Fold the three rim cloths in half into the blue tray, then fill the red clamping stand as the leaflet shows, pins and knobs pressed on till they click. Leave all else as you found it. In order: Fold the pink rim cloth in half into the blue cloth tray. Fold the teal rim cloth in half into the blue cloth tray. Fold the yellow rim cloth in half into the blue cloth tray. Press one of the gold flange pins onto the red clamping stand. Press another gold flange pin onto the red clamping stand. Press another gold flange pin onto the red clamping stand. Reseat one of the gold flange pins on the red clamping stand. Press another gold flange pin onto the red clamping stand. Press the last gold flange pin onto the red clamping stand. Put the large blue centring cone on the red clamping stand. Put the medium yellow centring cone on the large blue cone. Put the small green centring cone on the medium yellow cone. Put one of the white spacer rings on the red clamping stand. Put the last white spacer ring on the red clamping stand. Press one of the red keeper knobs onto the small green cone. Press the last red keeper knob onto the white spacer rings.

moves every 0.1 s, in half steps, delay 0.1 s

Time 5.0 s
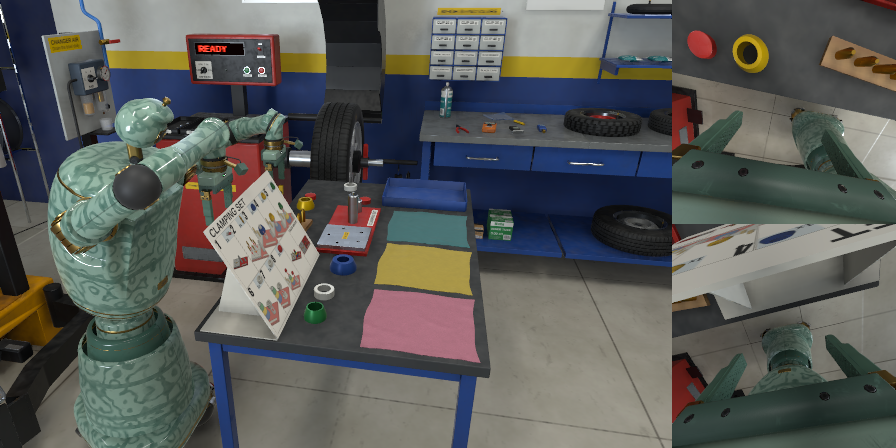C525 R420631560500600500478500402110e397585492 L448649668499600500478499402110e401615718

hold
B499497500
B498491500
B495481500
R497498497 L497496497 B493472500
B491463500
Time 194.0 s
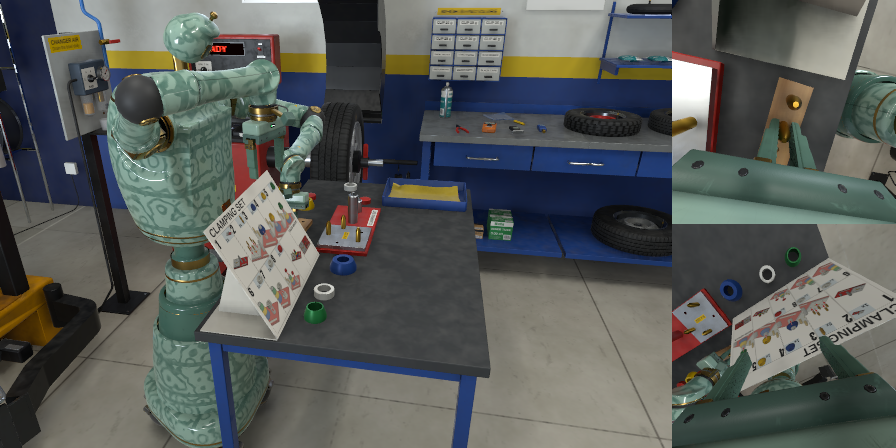C525 R456595544500600500451500413095e405542493 L463671614496598483403500523015e480596691

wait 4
L500490500
L499480502
L500474500
L503472499
L513462499
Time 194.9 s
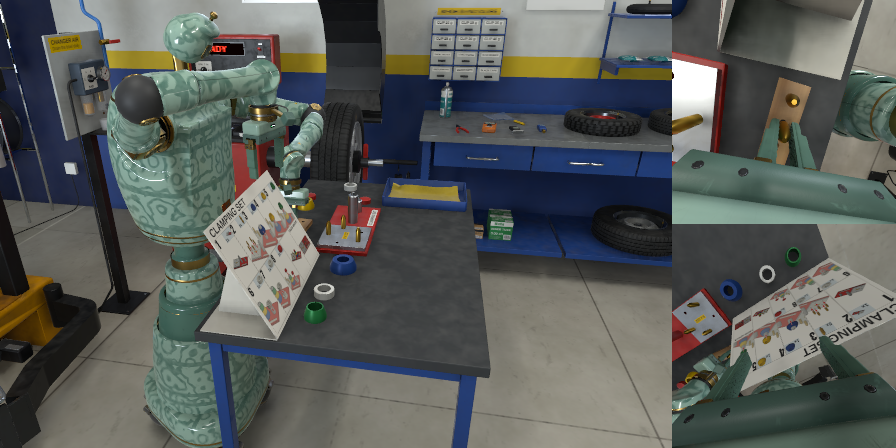C525 R456595544500600500451500413095e405542493 L463667614496598483403500522015e481594691

L526450500
L532444501
L537448500
L546460500
L555474499
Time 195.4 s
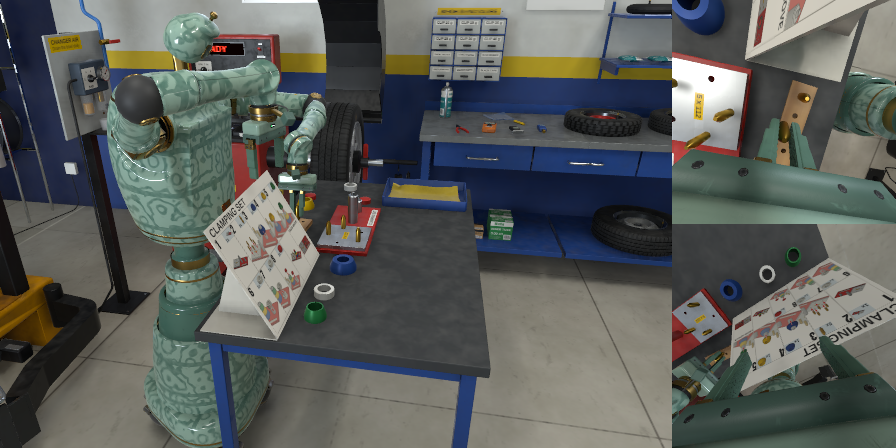C525 R456595544500600500451500413095e405542493 L471655614496598483403500523015e482586693

L560482497
L562486498
L566490497
L570494499
L572498500
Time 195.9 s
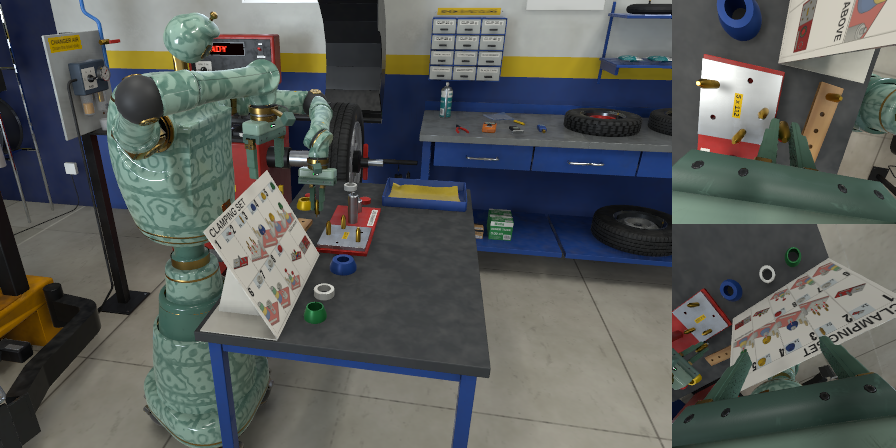C525 R456595544500600500451500413095e405542493 L487651613496598483403500523015e482583693

L574500501
L574500501
L571500502
L566506502
L564514503
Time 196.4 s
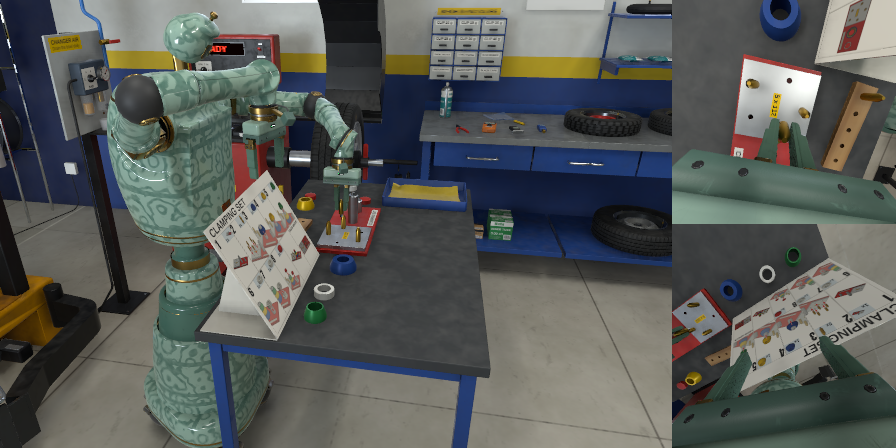C525 R457595544500600500451500413095e405542493 L506651613496598483403500523015e483584689

L561520504
L558522502
L542536503
L523550501
L508548501
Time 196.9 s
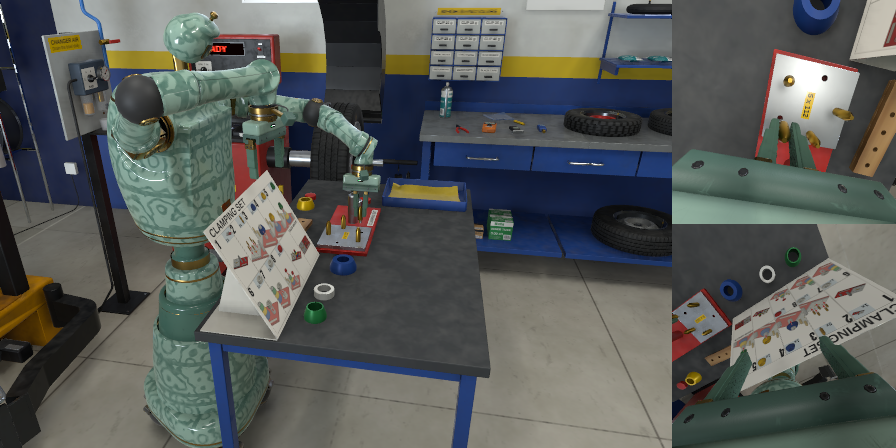C525 R457595544500600500451500413095e405542493 L520658614496598483403500523015e483589683

L502534501
L499516502
L498504499
hold
hold
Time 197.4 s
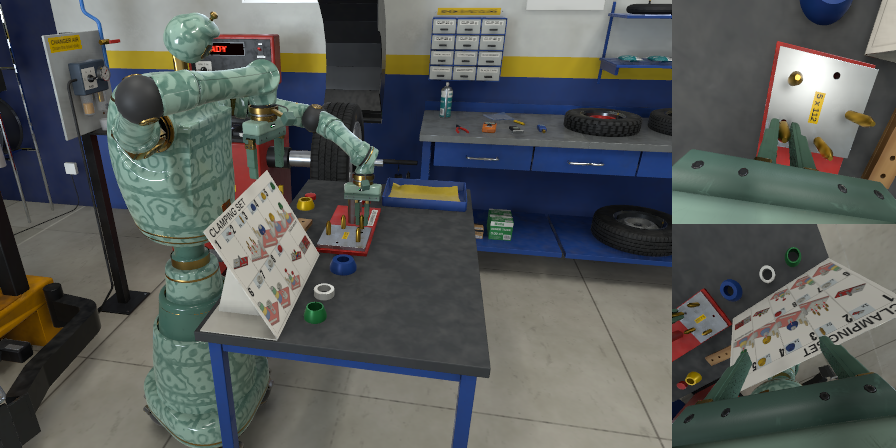C525 R457595544500600500451500413095e405542493 L520665614497598483403500522015e482593681

hold
L498504499
L496508498
L498508499
L498506499
L498506499
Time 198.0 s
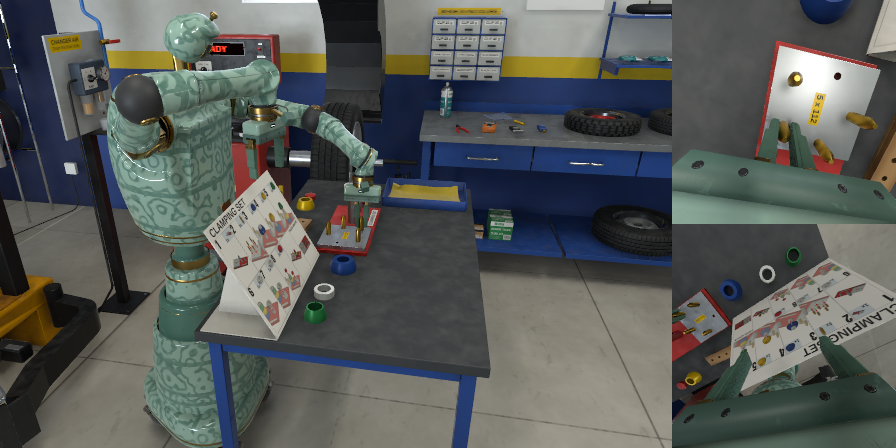C525 R456595544500600500451500413095e405542493 L520666614497599483403500522015e482594681

L498508499
L498510499
L498514499
L498516499
L498518499
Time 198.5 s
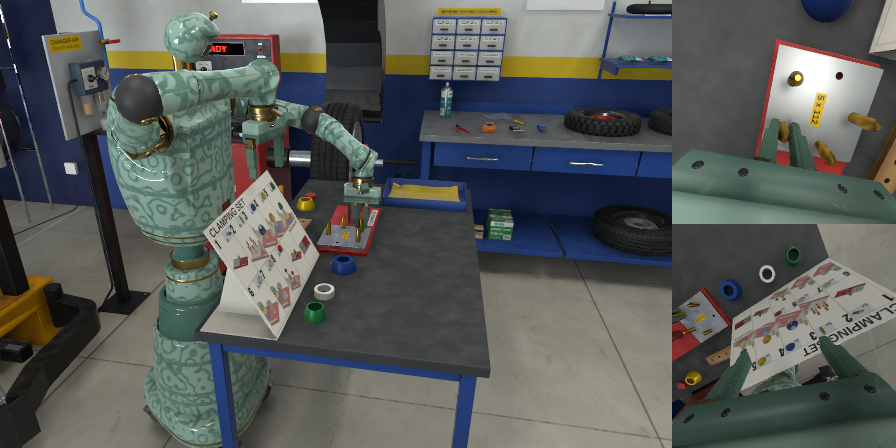C525 R456595544500600500451500413095e405542493 L520667614497599483403501522015e482595680

L498522499
L498518499
L498520499
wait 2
L498514499
L498506499
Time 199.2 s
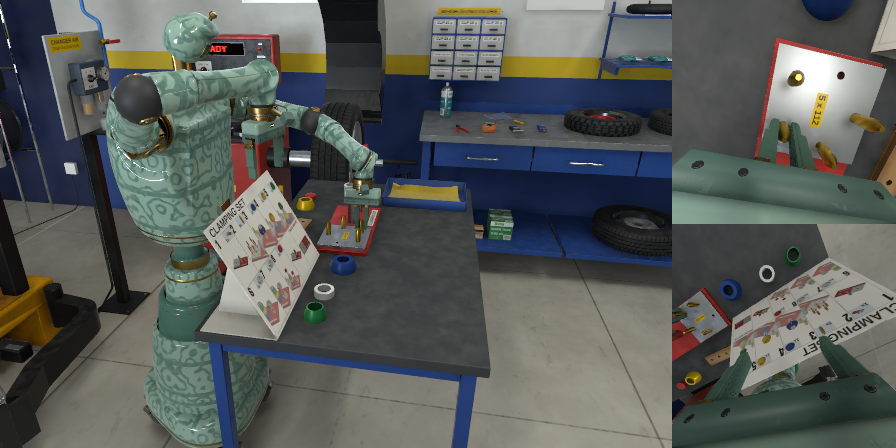C525 R456595544500600500451500413095e405542493 L520668614497599483403501522015e482595680

L498500499
L498494499
hold
L498492499
hold
hold
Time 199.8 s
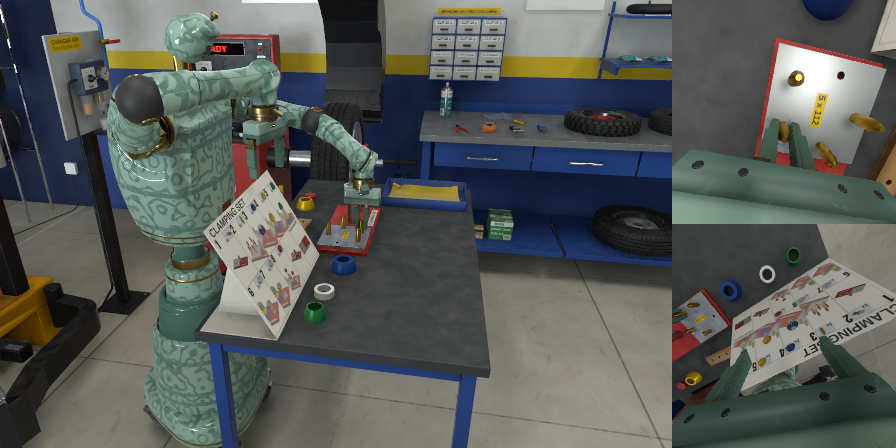C525 R457595544500600500451500413095e405542493 L520668614497599483403500523015e482595680

L498496499
L498498499500500500519
L498500499
hold
hold
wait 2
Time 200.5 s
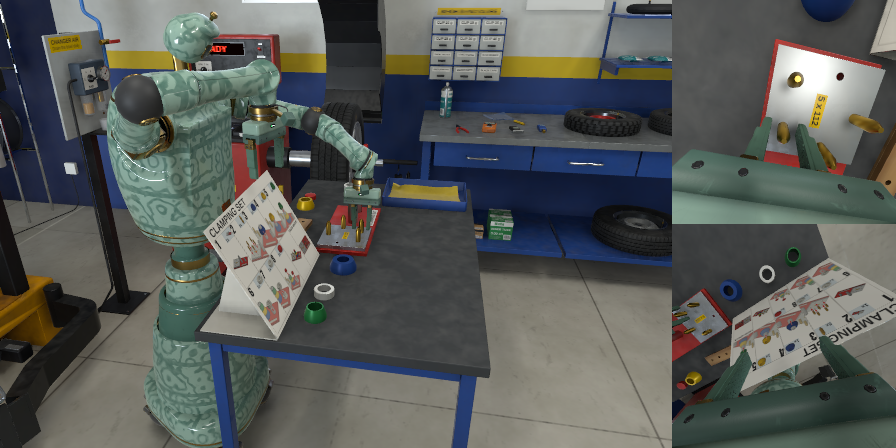C525 R457595544500600500451500413095e405542493 L520668613497599483403500523034e482595680

hold
hold
L495500481
L491500459
L488498447
L487498449
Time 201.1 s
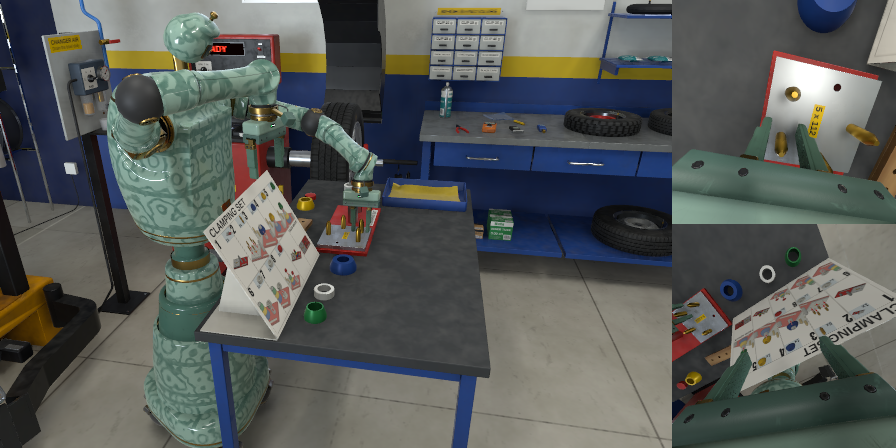C525 R457595544500600500451500413095e405542493 L519668608496599483403500522034e482596677

L487498449
L487500453e498496458
L492500468
hold
hold
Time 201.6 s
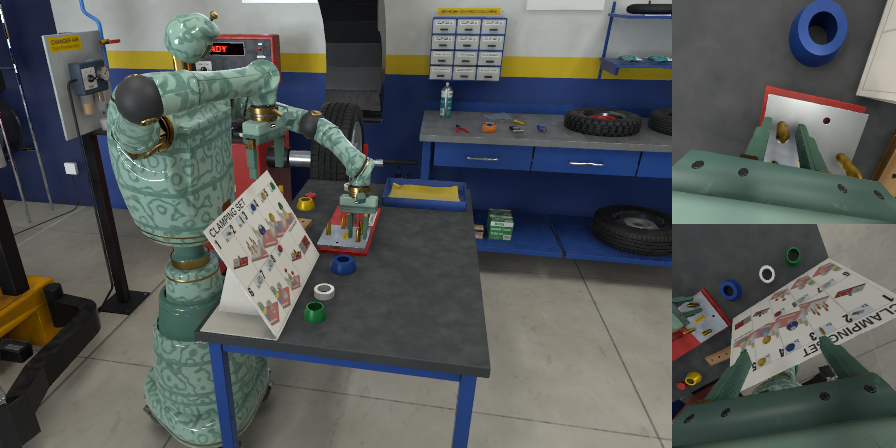C525 R456595544500600500451500413095e405542493 L516668597496599484403500523034e482595666

hold
hold
L500498500
L503498499500500500466
hold
hold
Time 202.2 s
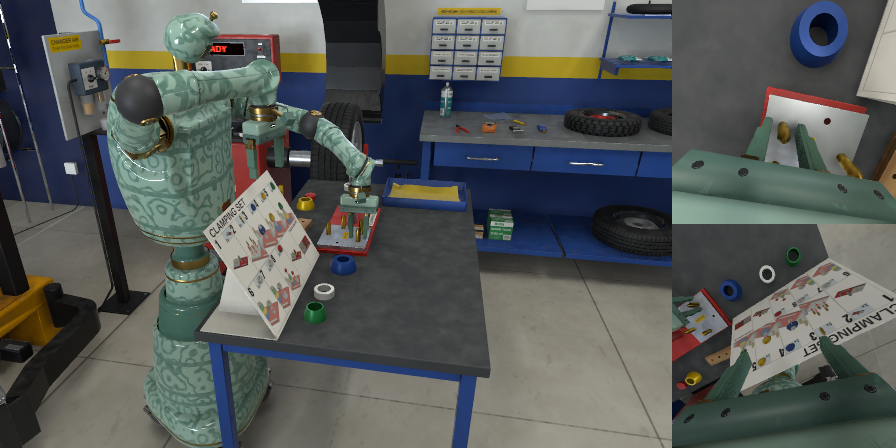C525 R456595544500600500451500413095e405542493 L517668597497599483403500523018e482595666

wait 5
L499502502
L500506500
L500508500
L500510500
L500514500
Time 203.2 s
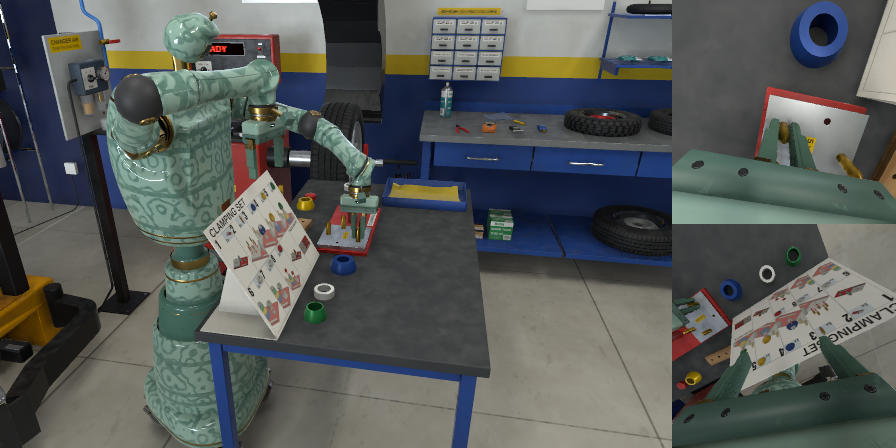C525 R456595544500600500451500413095e405542493 L517668597497599483403500523015e481596665

L499516502
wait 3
L500510500
L500504500
L500498500
L499494502
hold
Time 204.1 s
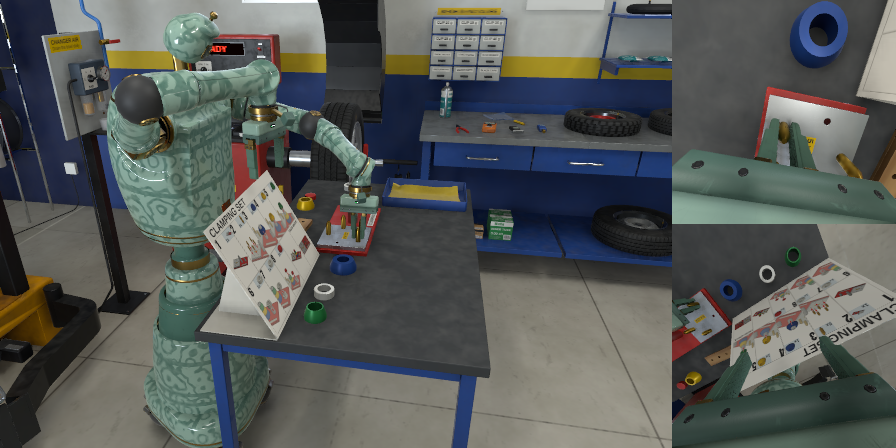C525 R457595544500600500451500413095e405542493 L517668597496599483403500522015e481596666

hold
L500492500500500500500
hold
hold
L500496500
L500500500500500500519
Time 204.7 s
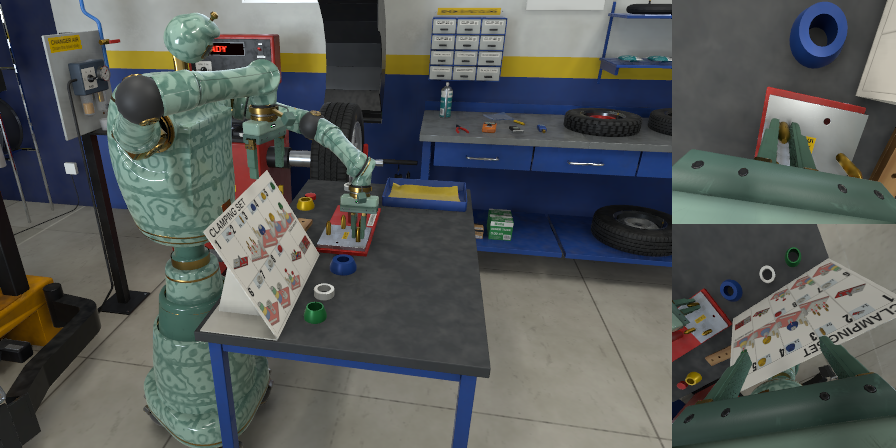C525 R457595544500600500451500413095e405542493 L517668597496599483403500522015e481596666

hold
L499502502
hold
hold
hold
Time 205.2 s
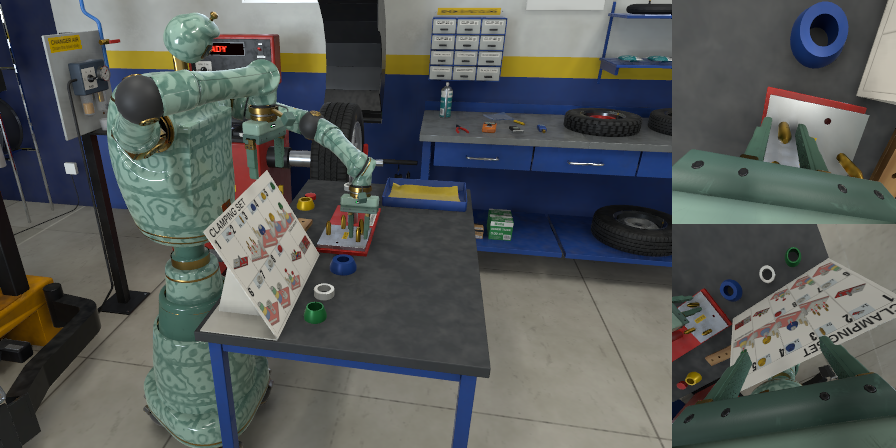C525 R457595544500600500451500413095e405542493 L517668598496599483403500522034e481596665

hold
hold
L499478502
L499456502
L500446500
L491450501498500499500
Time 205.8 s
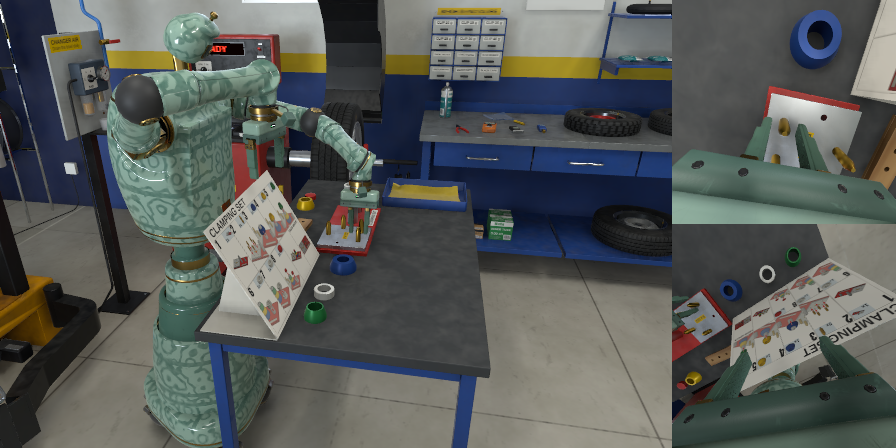C525 R457595544500600500451500413095e405542493 L517663598496599483403500522034e482593667

L457464504493500501500
L420480510488500504500e505488571
L399488514485500505500
L394490514483500504500
L401496513487502505500
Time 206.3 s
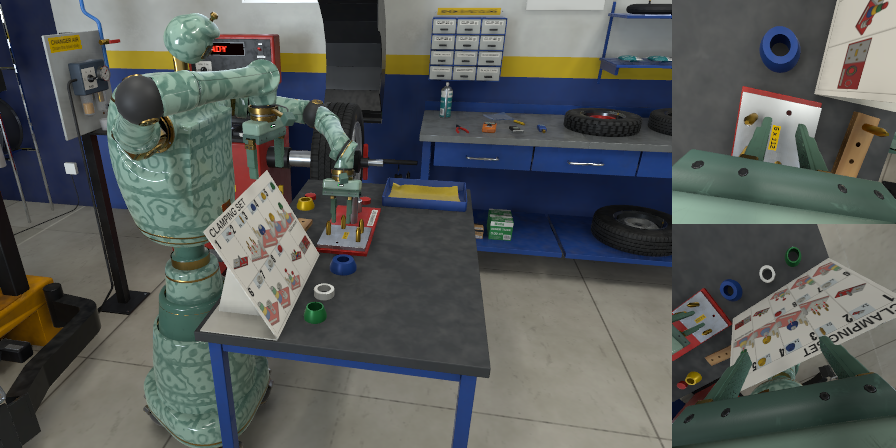C525 R456595544500600500451500413095e405542493 L501656600495597475402501522034e484589680

L411502510490502504500
L418504509491500505500
L418504509492500503500
L418504509492500503500
L416506508492502503500
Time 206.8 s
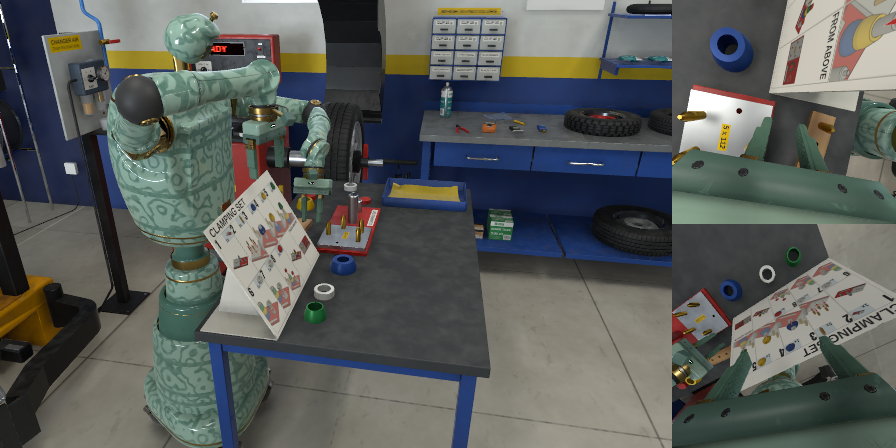C525 R457595544500600500451500413095e405542493 L479656602493594466403501522034e482591691

L412516509
L410526508
L438522504
L469514502
hold
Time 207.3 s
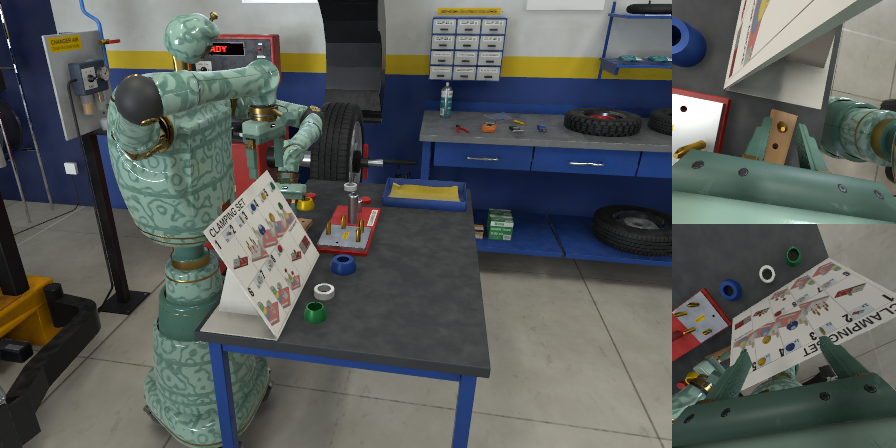C525 R456595544500600500451500413095e405542493 L460660604492593464403501523034e480597693

hold
hold
L502520501
L504542502
L502548501
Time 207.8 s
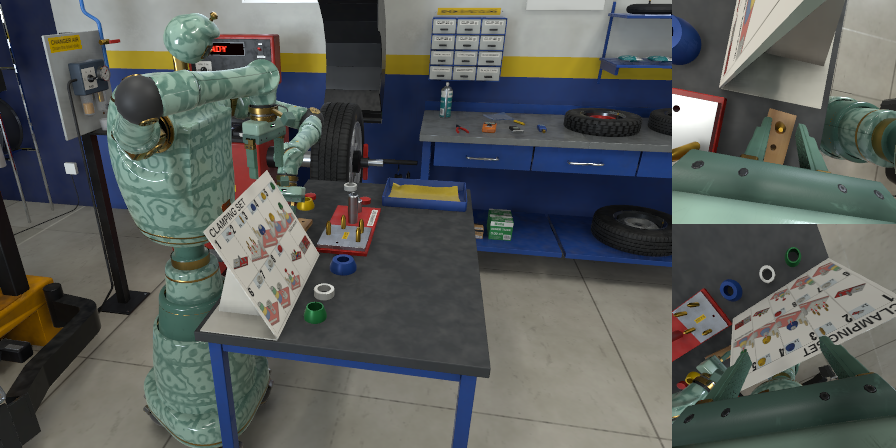C525 R456595544500600500451500413095e405542493 L459664604491593464403500523034e479598693

L502538501
L500522500
hold
hold
L499498502500498500466
